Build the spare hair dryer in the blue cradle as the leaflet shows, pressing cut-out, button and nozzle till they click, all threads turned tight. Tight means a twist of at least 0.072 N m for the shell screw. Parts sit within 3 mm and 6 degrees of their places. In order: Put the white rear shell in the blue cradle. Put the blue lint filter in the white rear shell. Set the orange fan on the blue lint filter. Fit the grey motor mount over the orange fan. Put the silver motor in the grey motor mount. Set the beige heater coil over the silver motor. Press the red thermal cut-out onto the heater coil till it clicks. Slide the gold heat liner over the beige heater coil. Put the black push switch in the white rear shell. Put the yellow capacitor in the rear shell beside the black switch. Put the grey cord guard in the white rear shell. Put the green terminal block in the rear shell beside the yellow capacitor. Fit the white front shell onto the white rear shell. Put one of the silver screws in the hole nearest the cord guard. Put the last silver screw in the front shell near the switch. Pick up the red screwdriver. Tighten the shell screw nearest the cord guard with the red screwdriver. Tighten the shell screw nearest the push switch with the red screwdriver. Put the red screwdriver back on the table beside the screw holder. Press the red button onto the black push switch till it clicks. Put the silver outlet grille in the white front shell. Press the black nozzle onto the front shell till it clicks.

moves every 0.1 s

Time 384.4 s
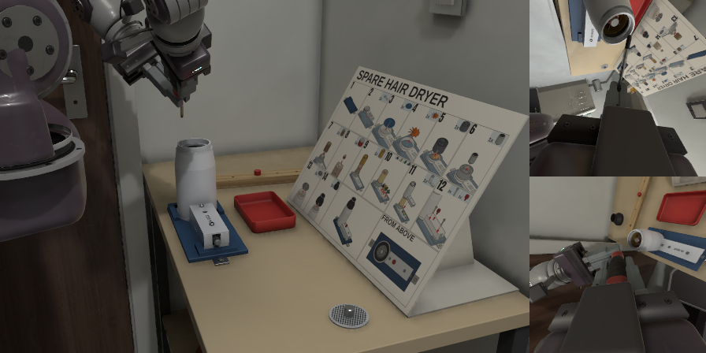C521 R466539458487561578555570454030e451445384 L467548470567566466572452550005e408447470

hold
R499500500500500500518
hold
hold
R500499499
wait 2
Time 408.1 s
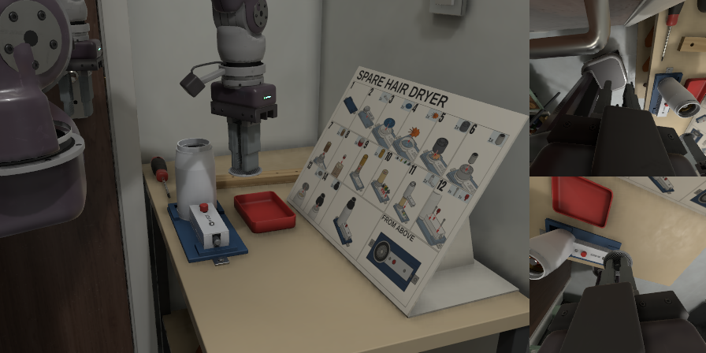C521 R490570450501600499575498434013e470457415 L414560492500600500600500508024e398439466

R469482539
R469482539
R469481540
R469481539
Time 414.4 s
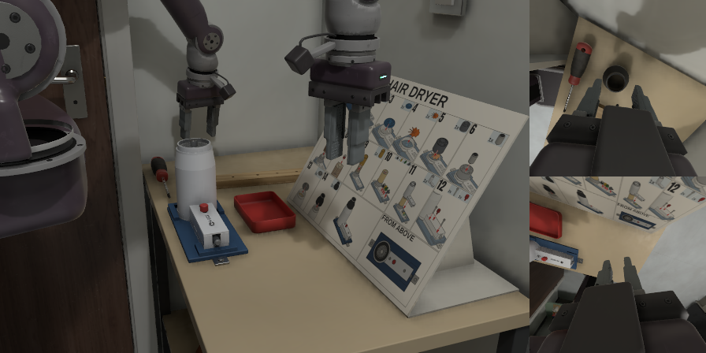C521 R527559421499600500575501434024e484453396 L460587547488598517583500556057e435481500

hold
R499500499
hold
L499499499
hold
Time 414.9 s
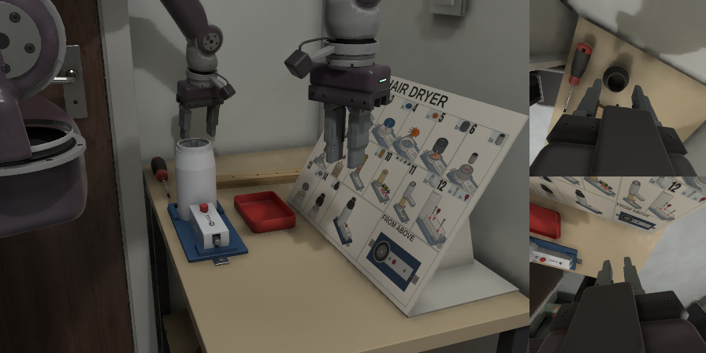C521 R527560421500600500575500434024e484453396 L460587547488598517583500556057e435481500

R499499499
hold
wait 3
R499499500 L500499498
hold
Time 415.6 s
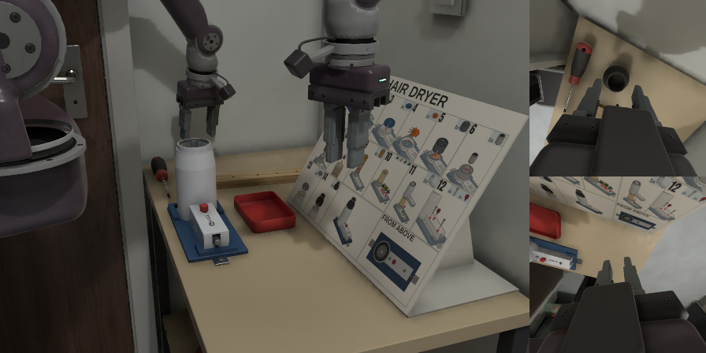C521 R527559422500600500575500434024e484453396 L460587547488598517583501556057e435481499

hold
hold
L499510499
L499521498
L499523498
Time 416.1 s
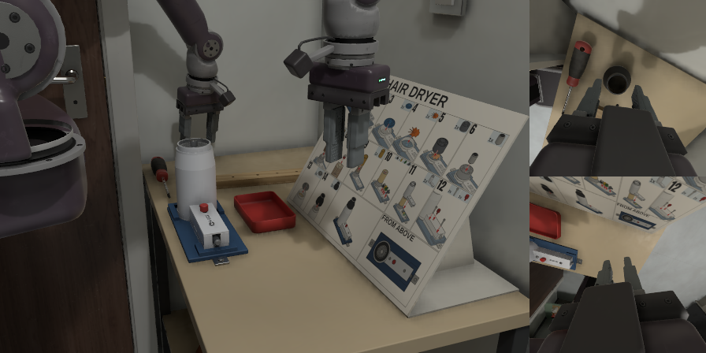C521 R527559421500600500575500434024e484453396 L460590547488598517583501556057e436485500

L499519499
L499511499500501499500
hold
hold
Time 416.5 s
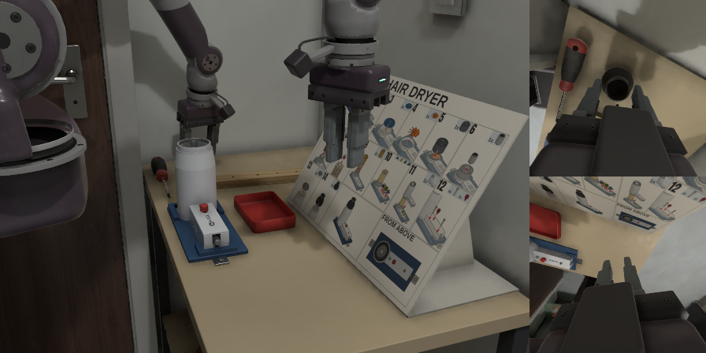C521 R527559422500600500575500434024e484453396 L460597547488598517583500556057e436489501

hold
L500499499500500500460
L500499499500500500460
L499499500500500500460
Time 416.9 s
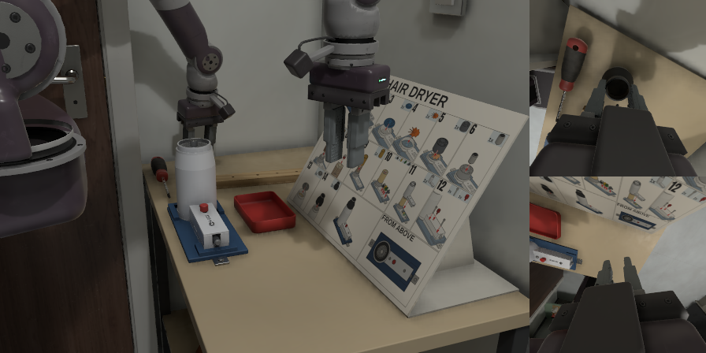C521 R527559422500600500575500434024e484453396 L460597546488598517583500556042e436489501

L499499500500500500490
L499499499500500500490
L500499499500500500490
hold
hold
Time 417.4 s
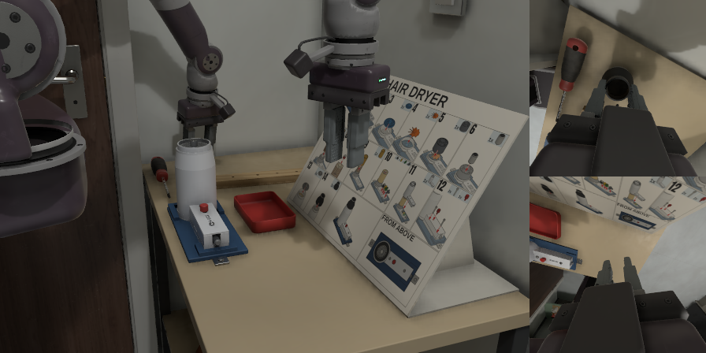C521 R527559422500600500575500434024e484453396 L460597546488598517583500556041e436489501

hold
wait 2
L499485499
L499470497
L500461486500499500500
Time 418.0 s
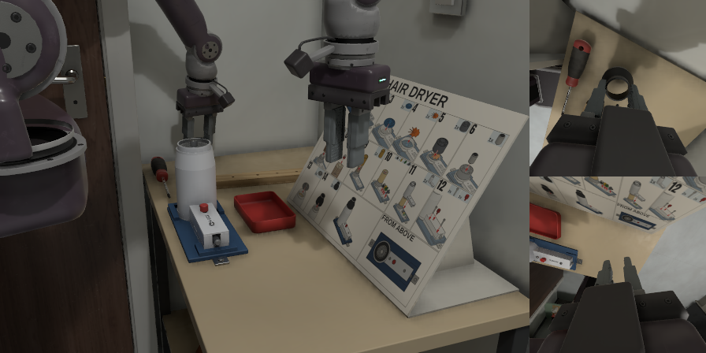C521 R527559422500600500575500434024e484453396 L460589546489598517583500556041e435484500

L502459473
L504463462500498501500
L504468455
L504471453499498501500
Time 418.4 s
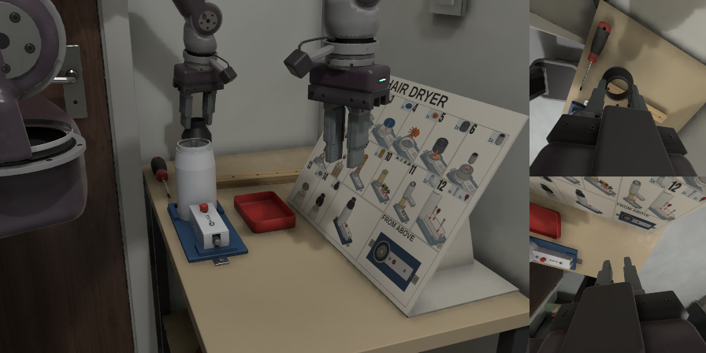C521 R527559421500600500575500434024e484453396 L462574529488598518582500557041e434468488

L504472452499498500500
L504473452499498500500
L504473452
L505473452499498501500
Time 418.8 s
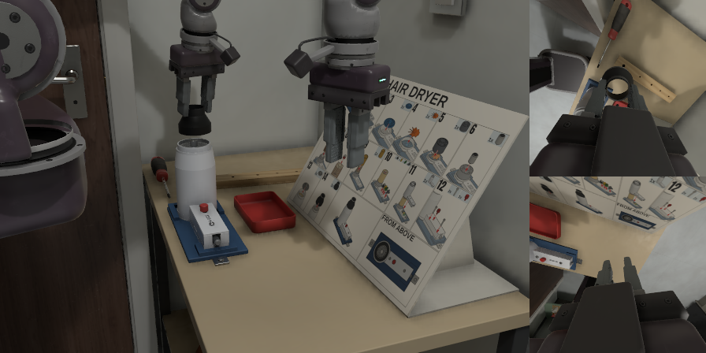C521 R527559421500600500575500434024e484453396 L465562508488598517580500559041e431456474

L505474451
L505475451498498500500
L504479452498497500500
L503492458
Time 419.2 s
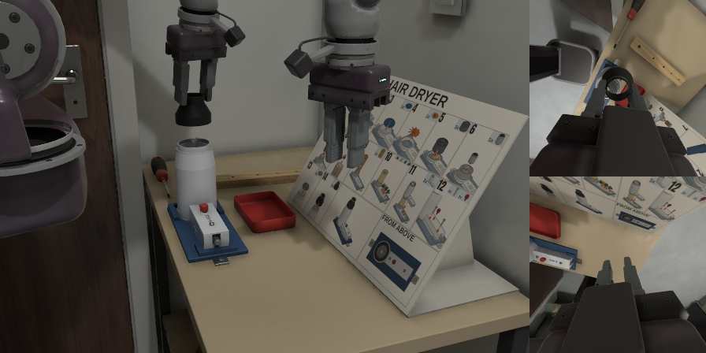C521 R527559421500600500575500434024e484453396 L467552488487598516578500562041e427449462

L503506468
L502514482499499500500
L500515493
L499511499
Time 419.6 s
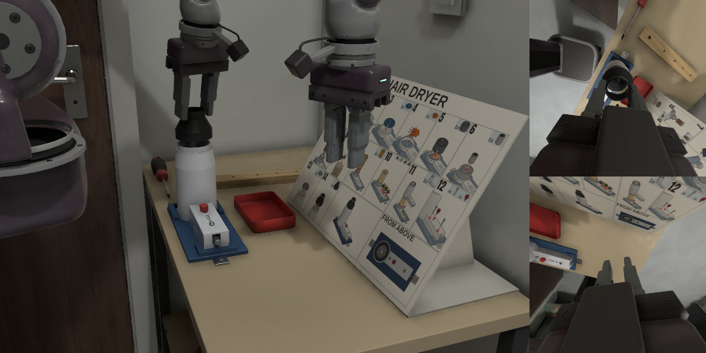C521 R527560421500600500575500434024e484453396 L469557481486598515578501563041e430451459

L498505500
L498501500
hold
hold
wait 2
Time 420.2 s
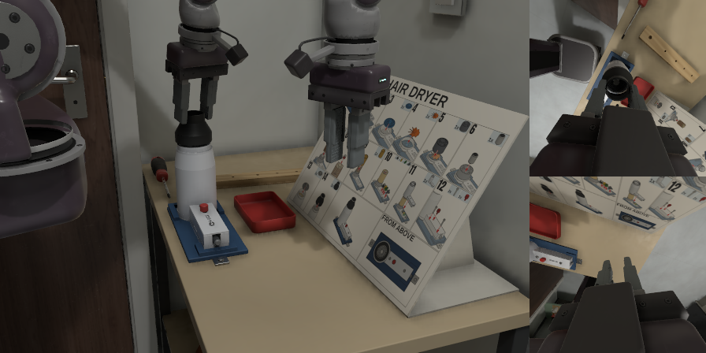C521 R527559421500600500575500434024e484453396 L468559481486598515578501563041e431451459

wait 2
L499501498
L499502498500500499500
L500504499
L499505499
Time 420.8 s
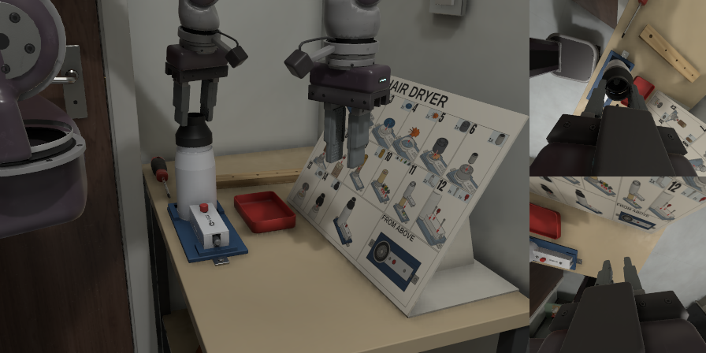C521 R527559421500600500575500434024e484453396 L468560481487598515578501563042e431452459

L499505499
L499508500
hold
hold
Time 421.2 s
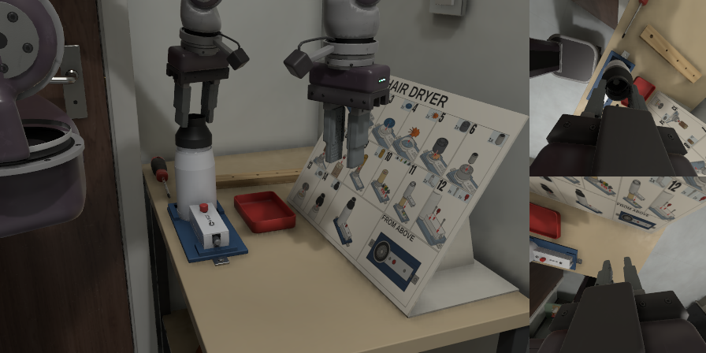C521 R527559421500600500575500434024e484454396 L469561481486598515578501563042e432452459

hold
hold
hold
L498503500
L498500500
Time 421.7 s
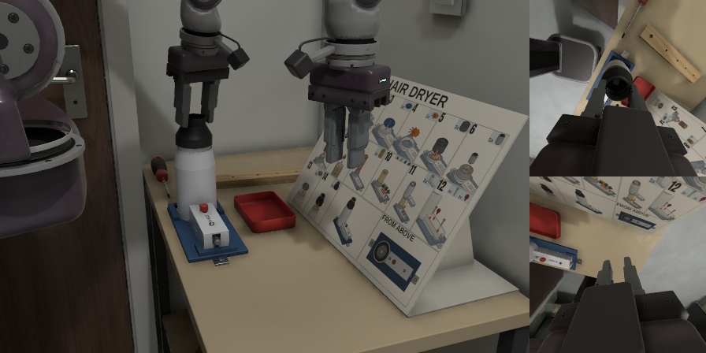C521 R527560421500600500575500434024e484454396 L469560481486598515578501563042e432452459

R499499500 L498497500
L498494499
hold
hold
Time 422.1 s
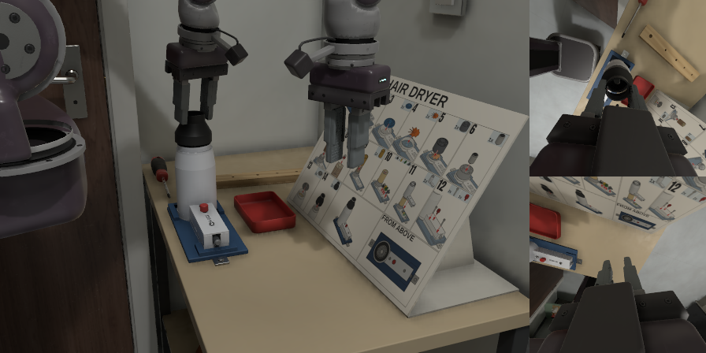C521 R527559421500600500575500434024e484453396 L468559481487598515578500563042e431451459

L499499500
hold
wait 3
L499501500
L499503500501500499500
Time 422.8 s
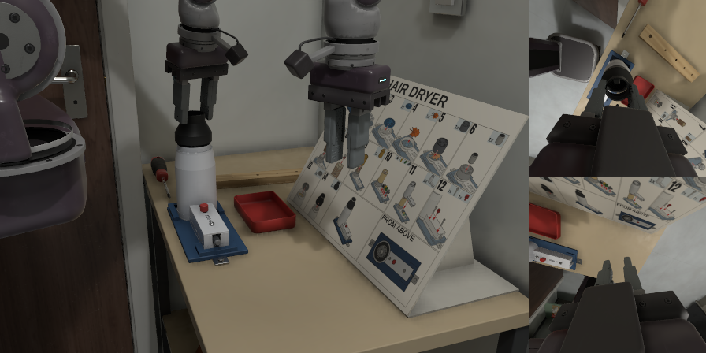C521 R527560421500600500575500434024e484453396 L468559481487598515578501563042e431451459

L499504500
L499504500
L499505500
L499505500
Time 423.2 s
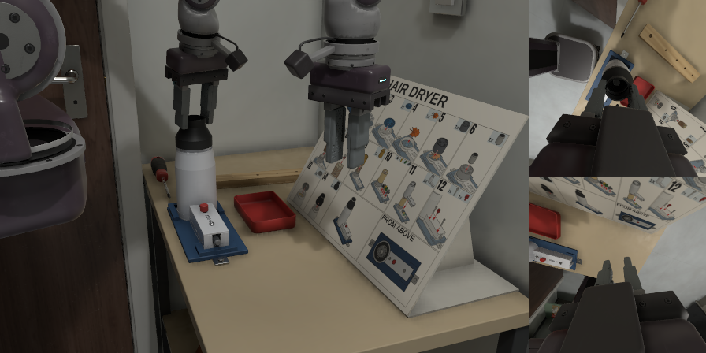C521 R527560421500600500575500434024e484453396 L469561481488598516578499563042e432452459

hold
hold
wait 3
L499504500
L499508500
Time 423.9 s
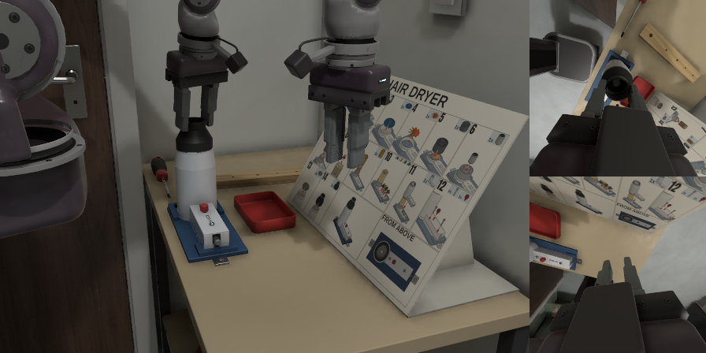C521 R527560421500600500575500434024e484453396 L469562481488598516578499563042e432453459

L498510499
L498513500
hold
hold
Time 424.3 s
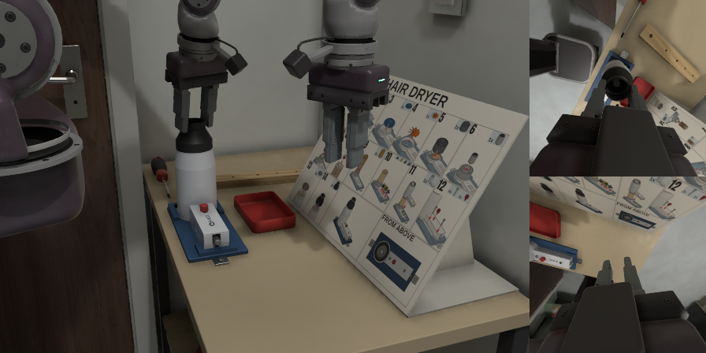C521 R526559421500600500575500434024e485454396 L468563481488598517578499563042e433453459

L499510500
L499507500
L499505500
L499502500
hold
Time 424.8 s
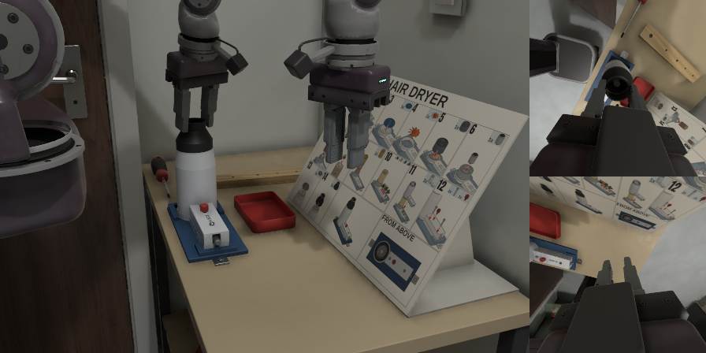C521 R527560421500600500575500434024e484454396 L469563481488598517578499563042e432453459

hold
hold
L498501500
L499500500499500500510
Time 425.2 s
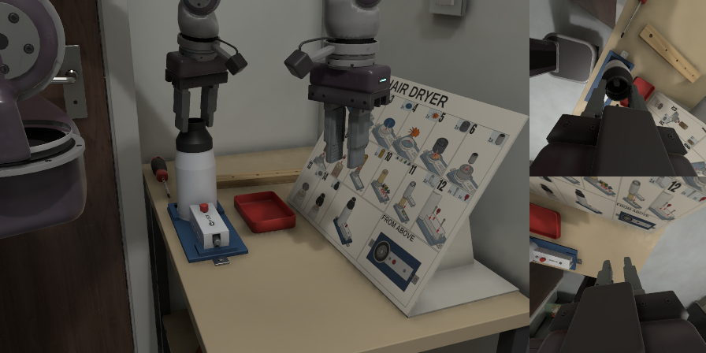C521 R527560421500600500575500434024e484454396 L468563481488598517578499563042e432453459

hold
hold
L498499499
hold
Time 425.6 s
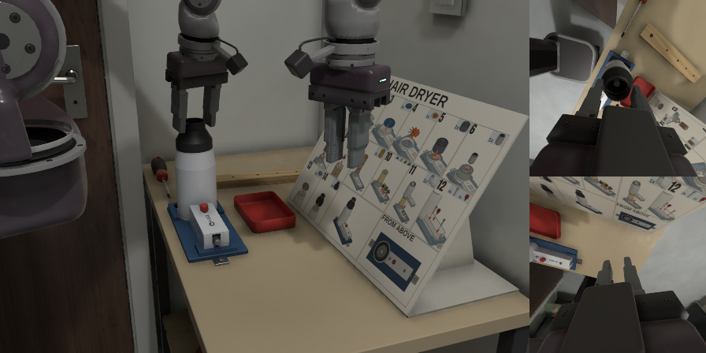C521 R527559421500600500575500434024e484453396 L468563481488598516578500563052e432453459

hold
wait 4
L499500501
hold
hold
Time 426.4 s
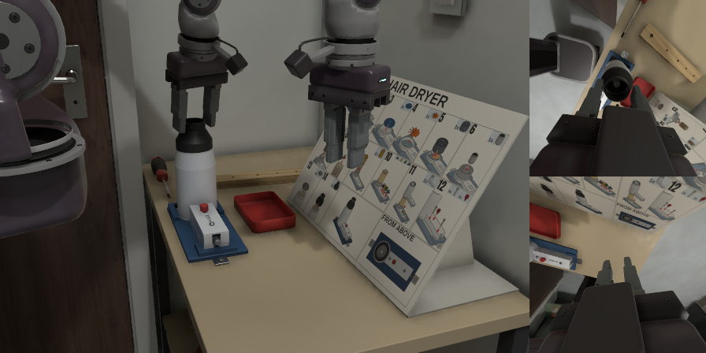C521 R527560421500600500575500434024e484453396 L468563481488598516578500563052e432453459

hold
L498488499
L498476500
L493468501499502499500
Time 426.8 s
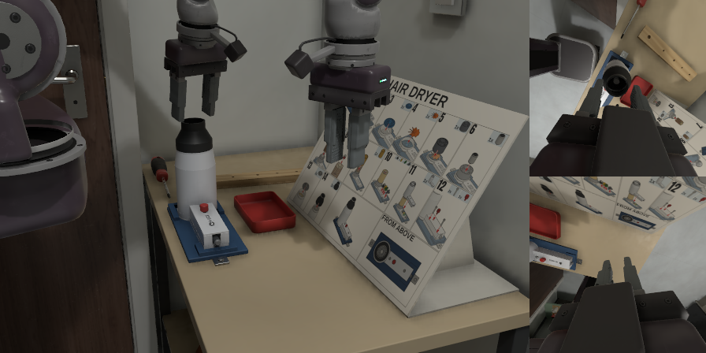C521 R527560421500600500575500434024e484453396 L468556481488598516578500562052e429450458

L486465502499504499500
L473477505497509499500
L461493508496514499500
L454502510495516498500
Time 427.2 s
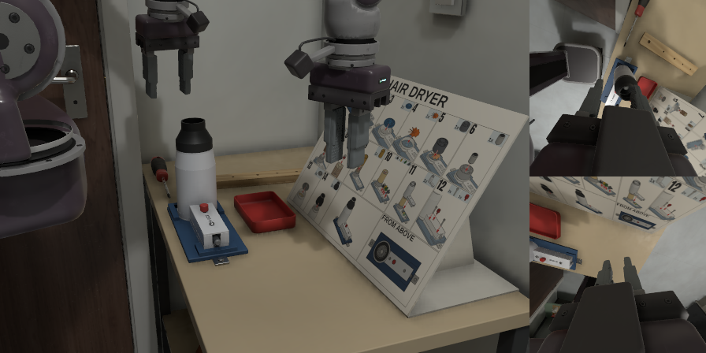C521 R527560421500600500575500434024e484454396 L455548484493599513587500549052e416442458

L451504510495516499500
L449505510495515499500
Re500501500 L447505510496514500500e475491502
L447505510496514500500e476494502
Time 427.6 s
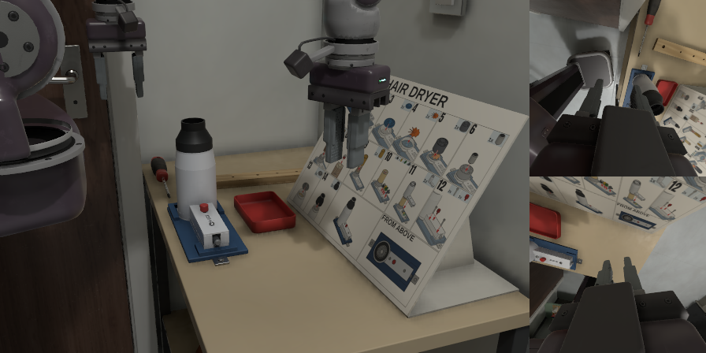C521 R527559421500600500575500434024e484454396 L433551488498600506596500528052e402438458

L449506510495515500500e480497501
L455509508496514500500e487500504
L464512506497511500500e494502509
L477516504498507500500e502505514
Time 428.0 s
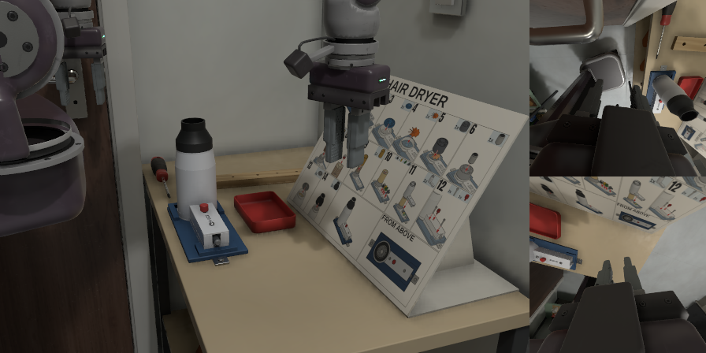C521 R527560421500600500575500434024e484454396 L416555491501600500600499510052e396438460

L489518502e508507516
L495512500e507505512
hold
hold
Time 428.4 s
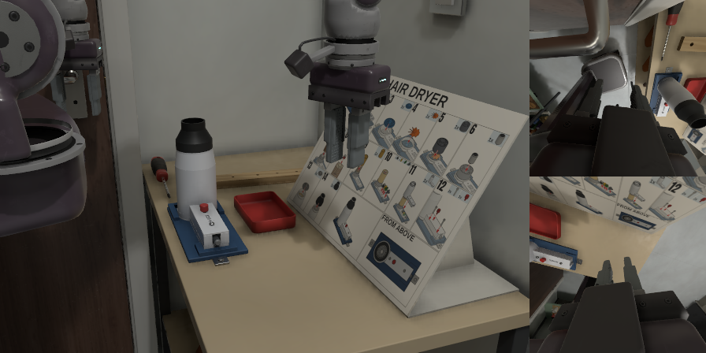C521 R527560422500600500575500434024e484454396 L414560492500600500600500508052e398440465

L499499499
hold
hold
hold
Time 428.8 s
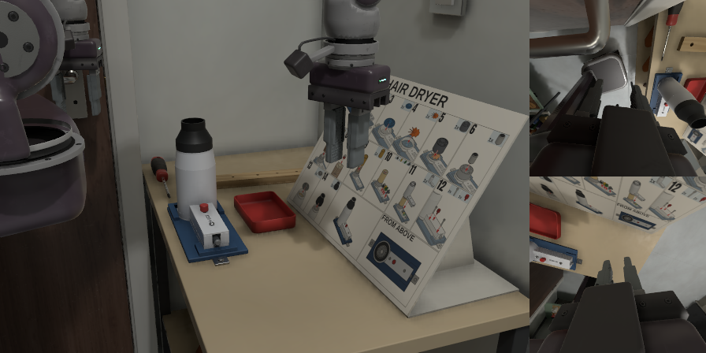C521 R527560421500600500575500434024e484454396 L414559492500600500600500508052e398440465

hold
hold
hold
hold
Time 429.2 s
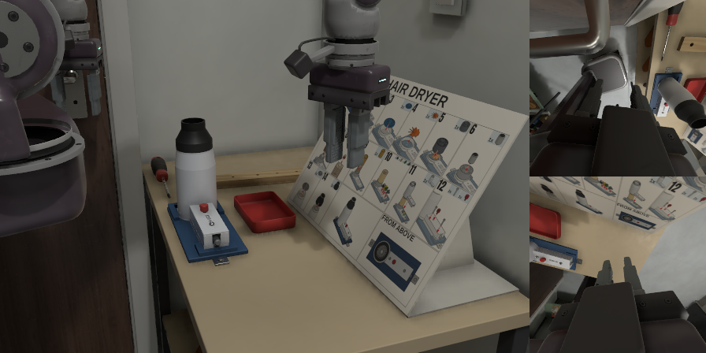C521 R527560421500600500575500434024e484454396 L414559492500600500600500508052e398440465

done
